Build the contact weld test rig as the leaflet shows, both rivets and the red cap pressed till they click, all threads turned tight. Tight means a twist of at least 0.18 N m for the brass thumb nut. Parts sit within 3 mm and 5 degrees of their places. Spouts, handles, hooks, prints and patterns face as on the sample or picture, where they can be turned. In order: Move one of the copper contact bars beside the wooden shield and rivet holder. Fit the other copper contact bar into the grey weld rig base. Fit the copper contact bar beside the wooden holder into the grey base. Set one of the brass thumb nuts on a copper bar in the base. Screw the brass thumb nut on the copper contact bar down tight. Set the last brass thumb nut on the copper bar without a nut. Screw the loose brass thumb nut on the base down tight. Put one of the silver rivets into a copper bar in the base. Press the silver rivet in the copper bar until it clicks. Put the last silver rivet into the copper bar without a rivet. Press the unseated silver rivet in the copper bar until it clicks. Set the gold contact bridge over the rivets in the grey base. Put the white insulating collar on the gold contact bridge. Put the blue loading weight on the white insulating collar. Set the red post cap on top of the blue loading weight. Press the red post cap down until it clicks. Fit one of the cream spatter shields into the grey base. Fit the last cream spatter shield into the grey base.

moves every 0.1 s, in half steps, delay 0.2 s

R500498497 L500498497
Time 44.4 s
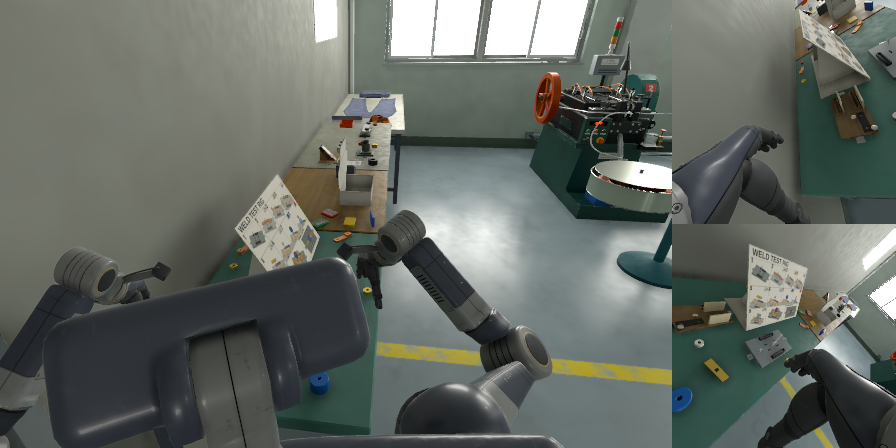C528 R516638425500600500473500596096t515488623i521606624m504606625r487607622l472604602e576634368 L392639402500600500527500404096t515512623i521394624m504394625r487393622l472396602e365632322

hold
Li501500500r500511501l500502501
Li502500500m501500500r500542494l502524507
Li502500500m502500500r502563467l506554496
Lr503551448l507561468
Lr502523457l505538455
Ll501510466
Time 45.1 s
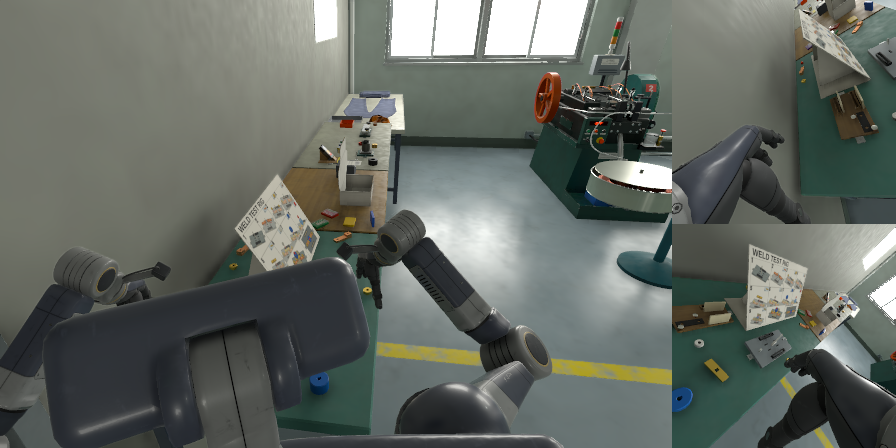C528 R516638425500600500473500596096t515488623i521606624m504606625r487607622l472604602e576634368 L392639402500600500527500404096t515512623i523395624m505394625r488438613l474424609e365632322

Ll500499484
Lr500500498
Lr500499496l501500496
Ri501500500r500489501l500498501 Lr500500498
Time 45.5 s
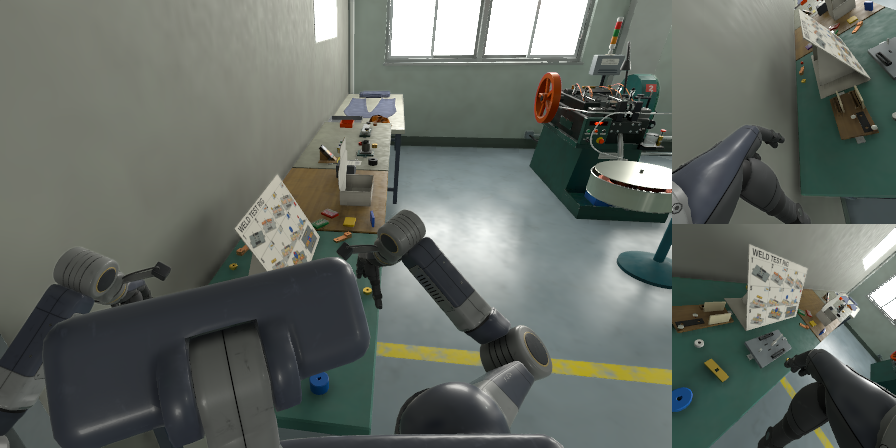C528 R516638425500600500473500596096t515488623i521606624m504606625r487607622l472604602e576634368 L392639402500600500527500404096t515512623i523394624m506394625r490461570l478461563e365632322

Ri502500500m501500500r500458494l502476507 Lr500500498
Ri502500500m502500500r502437467l506446496 Lr500500499
Rm502500500r503450448l507439468
Rr502477457l505462455
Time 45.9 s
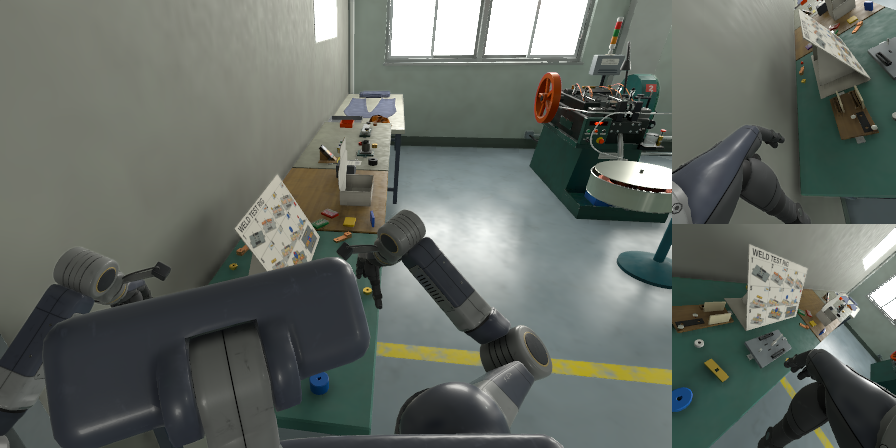C528 R516638425500600500473500596096t515488623i522605624m504606625r487590622l472597606e576634368 L392639402500600500527500404096t515512623i523394624m506394625r490460568l479461559e365632322

Rl501489465
Rl500500486
Rr500500498l500502495
R501494499r500500498l500501497 L501496499
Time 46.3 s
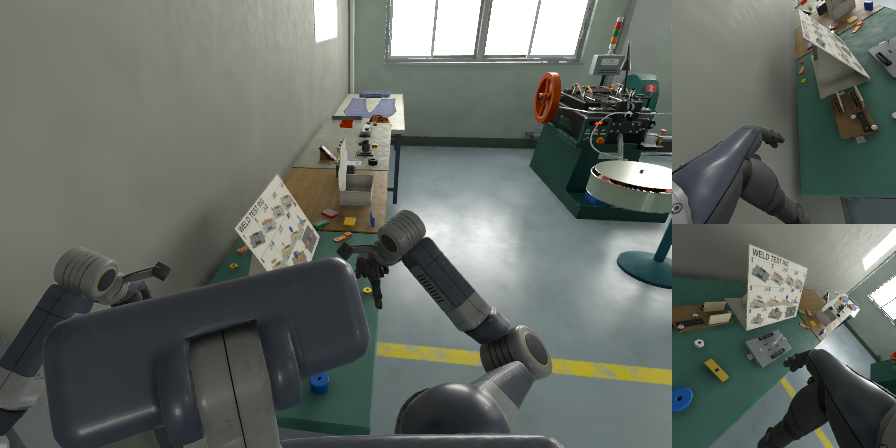C528 R516638425500600500473500596096t515488623i523606624m506606625r490539571l479538566e576634368 L392639402500600500527500404096t515512623i523394624m506394625r490460567l479461559e365632322

R500484497r500500498e499484501 L501484499e501484501
R500468497r500500498e499468501 L500468497e500468500
R500454497l501500499e497458503 L500454497e501458501
R500446497r500500498e496452504 L500446497e501452504
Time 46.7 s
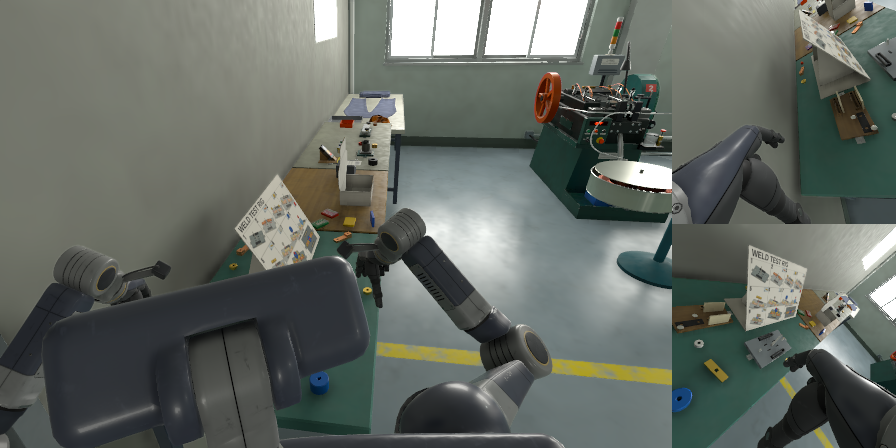C528 R516636426500600500473500596096t515488623i523606624m506606625r490539569l478539561e576632368 L392637402500600500527500404096t515512623i523394624m506394625r490460567l479461559e365631322

R500448497r500501499e497452503 L500448497e501452504
R500454497r500501499e499456501 L500454497e501456501
R501456499e499458501 L500456497e501458501
R500460497e500460500 L500458497e501460501
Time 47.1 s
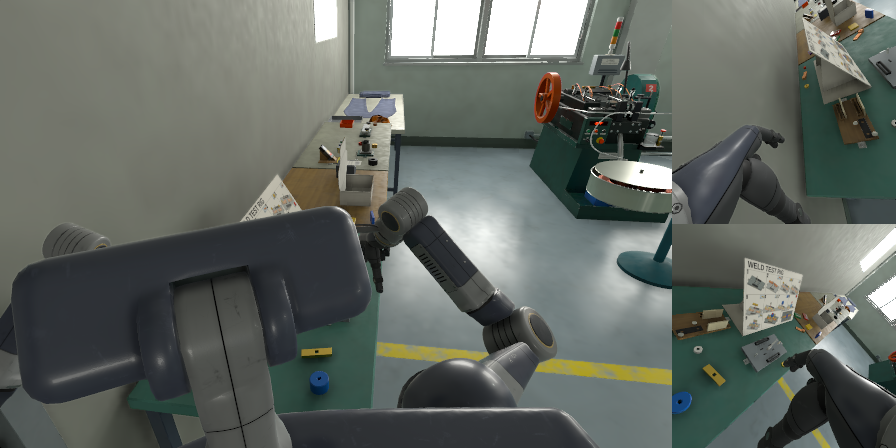C528 R516625425500600500473500596096t515488623i523606624m506606625r490539567l479539560e576622369 L392627402500600500527500404096t515512623i523394624m506394625r490460567l479461559e365621323

R500460497e500460500 L500458497e501460501
R500458497e499460501 L501458499e501458501
R500462497e499462501 L501462499e500460500
R500472497e500470497 L500472497e500470497
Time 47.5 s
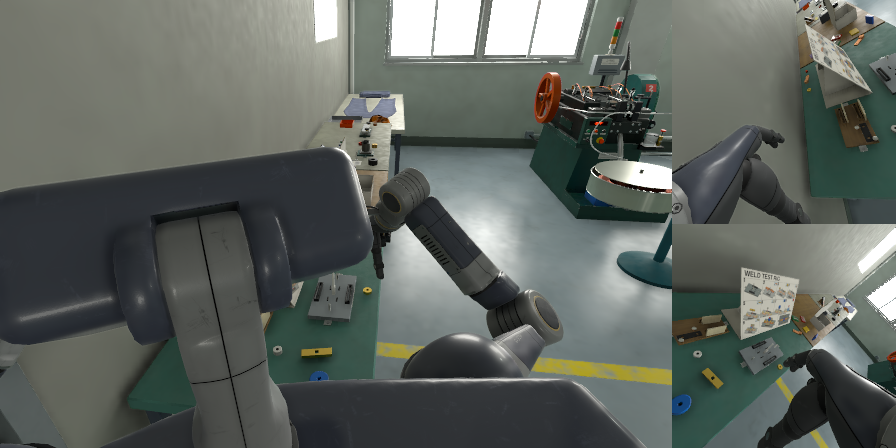C528 R516616425500600500473500596096t515488623i523606624m506606625r490540566l479539560e576613369 L392617402500600500527500404096t515512623i523394624m506394625r490460567l479461559e365611323

Re500484497 Le500484497
hold
hold
hold
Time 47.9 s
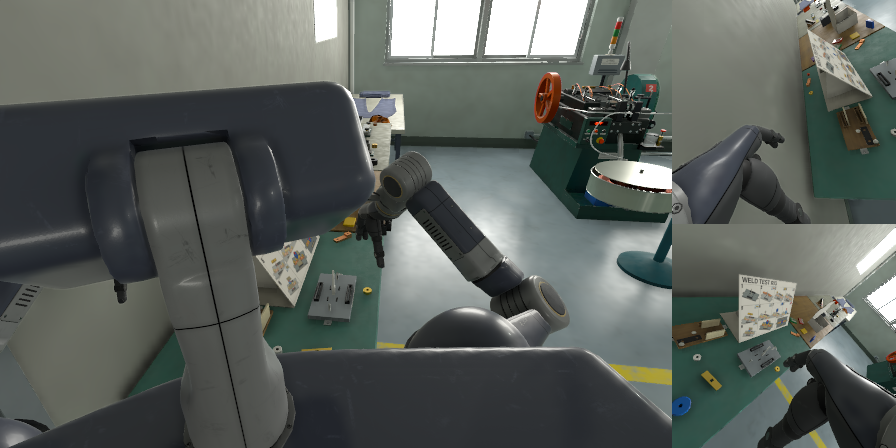C528 R516610425500600500473500596096t515488623i523606624m506606625r490540566l479539560e576606368 L392611402500600500527500404096t515512623i523394624m506394625r490460567l479461559e365605322

hold
R500496497 L511498491500504500500t500497501i501506501m500503500
L524498484500508500500t500495501m500505500
L542498471500514500500m500505500
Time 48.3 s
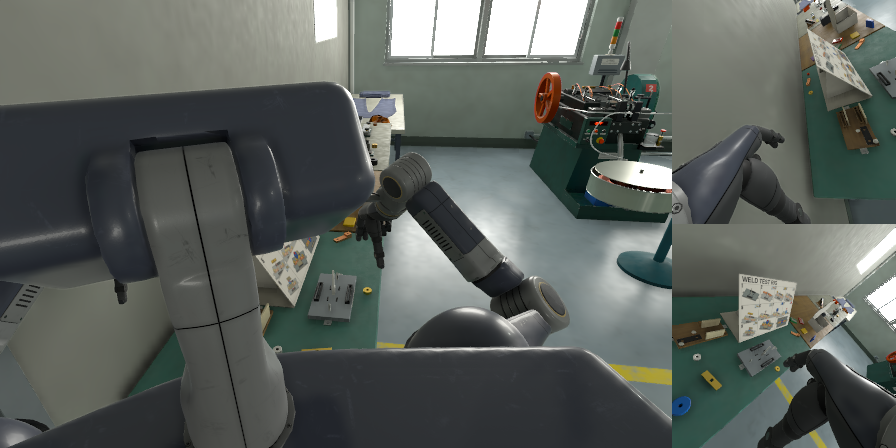C528 R516611426500600500473500596096t515488623i523606624m506606625r490540566l479539560e576607368 L392612402500600500527500404096t515512623i523394624m506394625r490460567l479461559e365605322

L559500462500522500500t500497501m501500500
L572500455500526500500m500502500
L579500451500528500500
L572500455500526500500m500502500
